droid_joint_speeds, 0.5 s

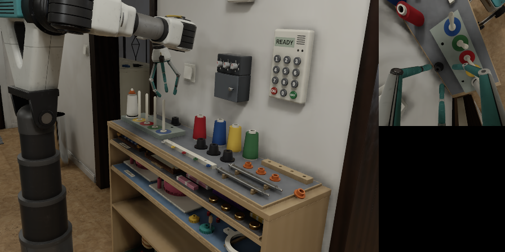R joints 81 5 -85 79 68 -91 -34, 657 94 176, 19 -4 -98, -29 95 -10, 63, tips 0 -38 200, 33 19 200, -33 19 200. Torso joints 436. Base. Camera -458 -1007 477, 73 63 -28, 66 -75 3

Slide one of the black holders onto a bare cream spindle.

[-0.11, -0.29, -0.13, -0.72, 0.00, 0.31, -0.34, 0.64, 0.000, 0.000, 0.000, 0.000, 0.000, 0.000, 0.000, 0.000, 0.000, 0.001, 0.000, 0.000, 0.000]
